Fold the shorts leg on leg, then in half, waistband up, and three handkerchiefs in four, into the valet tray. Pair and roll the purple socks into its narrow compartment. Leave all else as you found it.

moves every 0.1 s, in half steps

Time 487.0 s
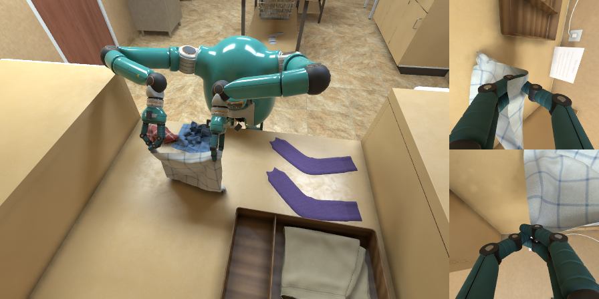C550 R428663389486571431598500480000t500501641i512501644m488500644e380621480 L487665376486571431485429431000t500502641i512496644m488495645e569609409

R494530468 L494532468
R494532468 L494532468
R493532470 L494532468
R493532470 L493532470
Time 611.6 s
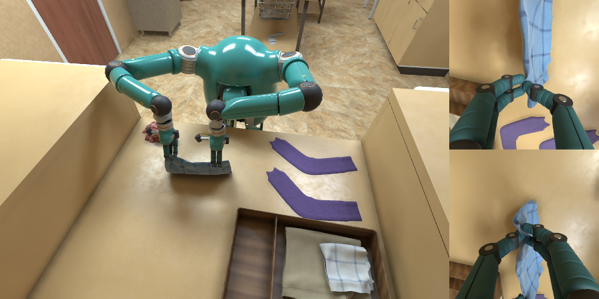C550 R440687398496598479513521597000t500494646i512504647m488505647e388628461 L488687390496598479513521597000t500505643i512493645m488495645e565622405

R504452513488508501500 L502450501488508501500t500484491
R504452511488508501500 L502452501488508501500
R504456509489508499500 L502456501488506501500m500513494
R503460508491506500500 L502460501491506500500
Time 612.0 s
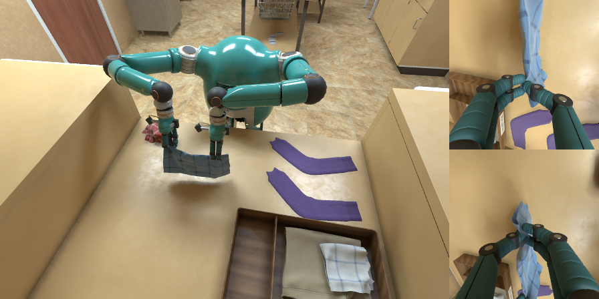C550 R441677400494596471519529594000t500494646i512504647m488505647e387624465 L489677390494596471519529594000t500505643i512494645m488495645e567616407

R500476504 L502476501496504500500
R502492501
R501500498500500500500
hold
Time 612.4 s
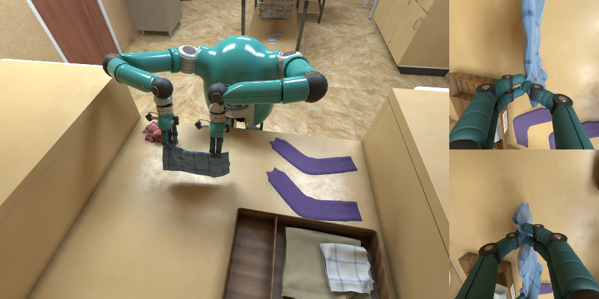C550 R441674401494595470519531593000t500494646i512504647m488505647e387623466 L489675390494595470520530593000t500505643i512494645m488495645e568614407

R500500500
hold
hold
hold
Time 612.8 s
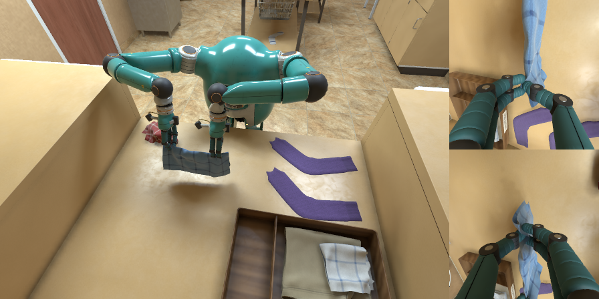C550 R441674401494595470519531593000t500494646i512504647m488505647e387623466 L489675390494595470520530593000t500505643i512494645m488495645e568614407

hold
hold
hold
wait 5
R503504520502500501500 L503502520
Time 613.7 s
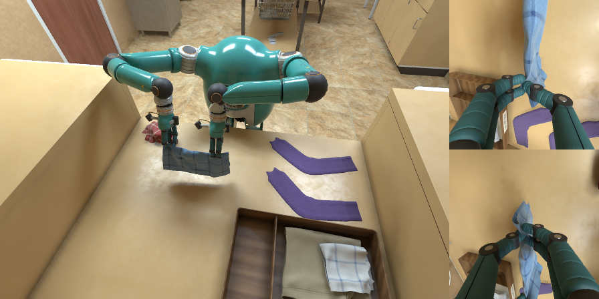C550 R441675401494595470519531593000t500494646i512504647m488505647e387623466 L489675390494595471520530593000t500505643i512494645m488495645e568614407

R508508538504500500500 L508506538503500499500
R510510543505500498500 L508510542505500498500
R507514535507502499500 L507516535508500497500
R504518522507500499500 L504520522508500497500
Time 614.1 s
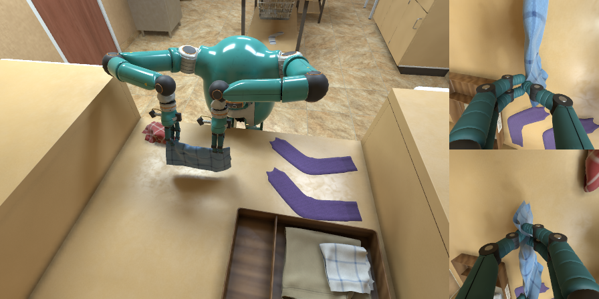C550 R442677409494596473520527594000t500494646i512504647m488505647e385623468 L490677398495596474520527594000t500505643i512494645m488495645e568615407

R502522510508500497500 L504522511507500499500
R497528496508500497500e503506495 L500528496507500499500
R497534485505500498500 L497534483507500499500
R495536475505500498500 L495536475505500498500
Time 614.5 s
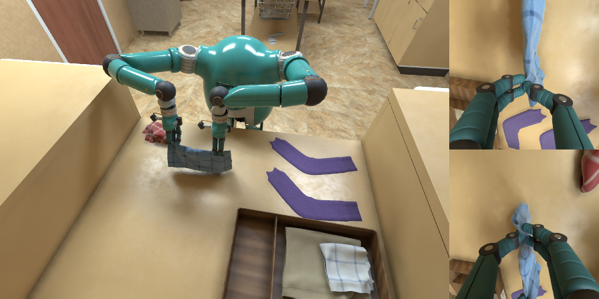C550 R442682408495597478520523595000t500494646i512504647m488505647e386624467 L491682398496598479520522595000t500505643i512494645m488495645e568618406

R494540472507500499500 L494538472505500498500
R495534470505500498500 L493534470505500498500
R495532470505500498500 L495534470507500499500
R494532468505500498500 L495534470507500499500
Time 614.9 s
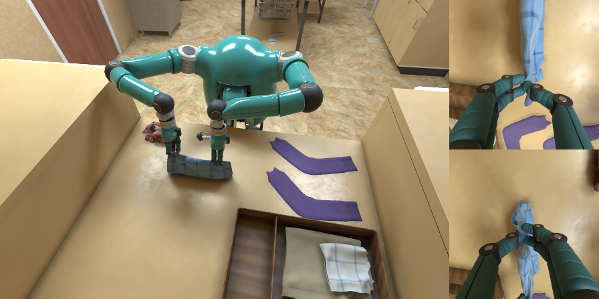C550 R441690403496598483520517596000t500494646i512504647m488505647e388629462 L489690392497599483521517596000t500505643i512494645m488495645e566624405

R494532468507500499500 L494534468507500499500
R492532467507500499500 L493532465505500498500
R492532467505500498500 L492530467505500498500
R492530467505500498500 L494530468506500501500
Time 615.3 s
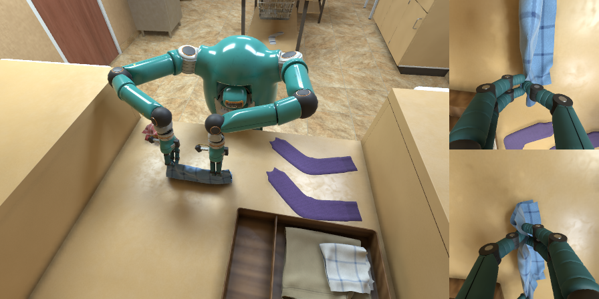C550 R439697395497599488520512597000t500494646i512504647m488505647e391633457 L488697385498599489521512597000t500505643i512494645m488495645e562629404

R494528468505500498500 L494528468506500501500
R495528466507500499500 L494528468505500498500
R495526466507500499500 L492526467505500498500
R494524468505500498500 L494526468505500498500
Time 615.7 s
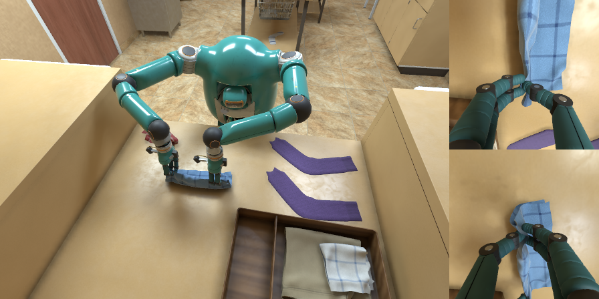C550 R438703388498600494520506598000t500494646i512504647m488505647e395638452 L486703378499600493521507598000t500505643i512494645m488495645e558635404

R493524470504500500500 L493524470505500498500
R493522470504500500500e521508477 L493522470505500498500
R493522470505500498500 L495522470505500498500
R495518470 L497522471504500500500
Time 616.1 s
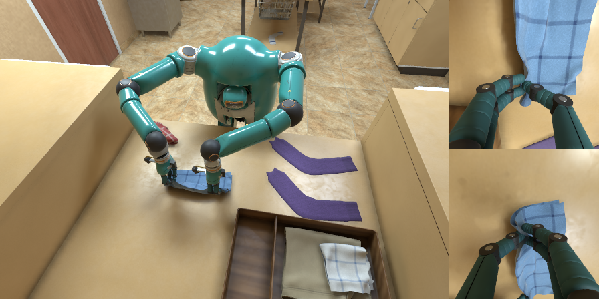C550 R436709382499600498520502598000t500494646i512504647m488505647e399640447 L485709372500600498521502598000t500505643i512494645m488495645e552640404

R496514473503500499500 L493516474504500500500
R497510485 L497510485
L498504495
hold
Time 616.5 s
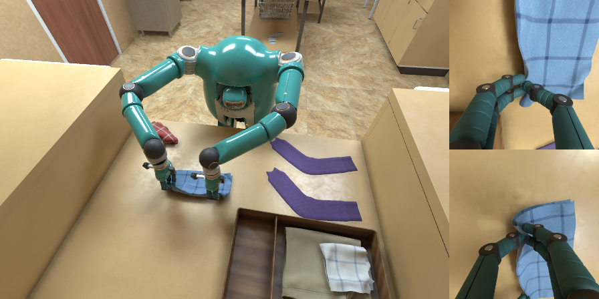C550 R436711378500600500520500598000t500494646i512504647m488505647e402642445 L484711368500600501521499598000t500505643i512494645m488495645e549642405

hold
hold
R500500496t500525485i500481490m500480490 L499500497
R499500493t500518490i500487493m500486493 L498500495497500501500t500491495i500508496m500507496
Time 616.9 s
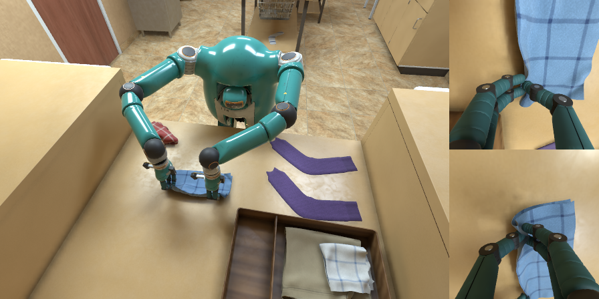C550 R436711378500600499520501598000t500494646i512504647m488505647e402642444 L484711368500600500521500598000t500505643i512494645m488495645e548642405

R499500493497500501500t500501497i500502498m500501498 L499500493t500503500i500498500m500497500
R498502495t500498499i500502499m500501499 L499500493497500501500t500509503i500493502m500492502
R498502495497500501500t500489499i500512499m500511499 L498502495t500515503i500488502m500487502
R499502493t500493500i500507500m500506500 L498502495497500501500t500510503i500492502m500491502
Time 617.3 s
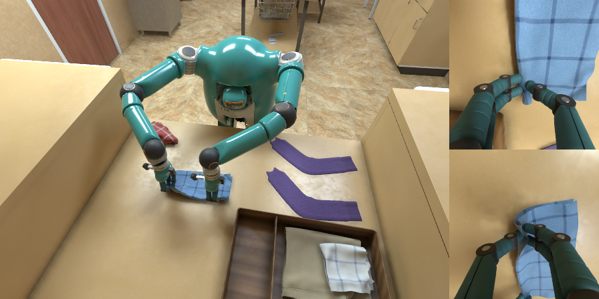C550 R435711377499600498520502598000t500491645i512508646m488508646e403642444 L484711366500600498521502598008t500513645i512488646m488488646e548642405

R499500493497500501500t500488500i500512500m500512500 L499502493t500509501i500491501m500491501
R499500493t500496501i500505501m500505501 L499500493498500499500t500503500i500496500m500496500
R498502495498500499500t500491500i500509500m500510500 L498500495498500499500t500506500i500494500m500494500
R498502495498500499500t500496500i500504500m500504500 L498502495497500501500t500503500i500497500m500497500
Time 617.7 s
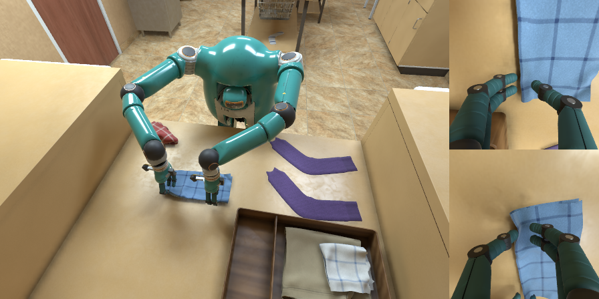C550 R435711375499600497520504598020t500481646i512518646m488518647e403643444 L484711365500600497521503598024t500521646i512480647m488480647e547642405

R498502495497500501500t500492500i500508500m500508500 L498502495497500501500t500506500i500494500m500494500
R499500488495500502500 L498502490496500500500
R493502465487500503500 L493502470487500503500
R488504444482500504500 L490504453482500504500
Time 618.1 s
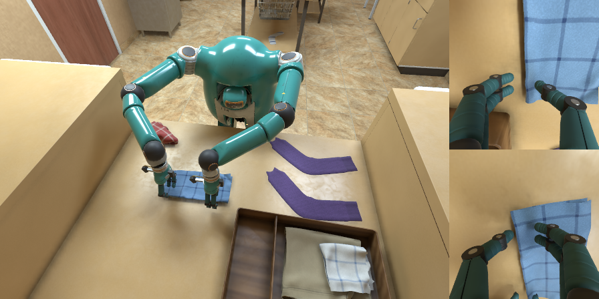C550 R434711372498600492520509598035t500473646i512525646m488525647e404643443 L483712362499600492521508597034t500527646i512475647m488475647e547642405

R490498454483504503500 L492496458482498504500
R495482475486506502500 L496480473484494505500
R495456493491510500500 L500446487488490505500
R496440503499514497500e496464504 L504424496496484504500
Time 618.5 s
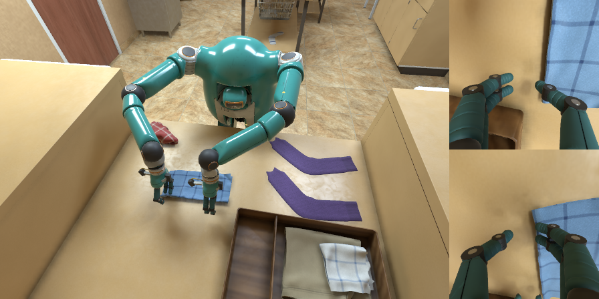C550 R433709365496598482523518596036t500473646i512526646m488526647e404642443 L482709355496598482517519597035t500527646i512474647m488474647e547640405

R496454507504522497500 L509430500501478503500
R495480509504526496500 L513452502504474502500
R495494513504530496500 L518466505505472503500e513474500
R496492516504530496500 L525468508507470504500e522472500
